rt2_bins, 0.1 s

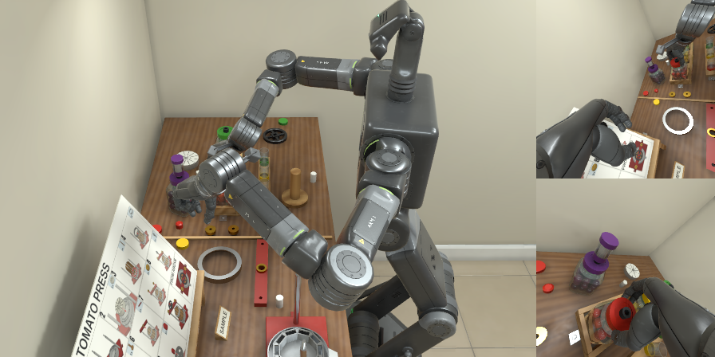R 475 -66 136, 1 0 -100, 76 -65 1, 53, tips 15 12 124, 24 81 125, 5 80 125, -10 43 56, -22 42 51. L 418 331 333, 0 0 -100, -82 57 0, 26, tips 14 -26 124, 24 -67 125, 6 -67 125, -10 -40 66, -22 -39 60. Base. Camera 111 1220 1191, 13 -77 -63, -99 -17 0

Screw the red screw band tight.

0 128 128 128 128 128 170 107 128 127 128 128 129 128 128 129 128 128 128 128 128 128 128 128 128 128 128 128 128 185 128 128 128 128 128 128 128 128 128 128 128 128 128 128 128 128 128 128
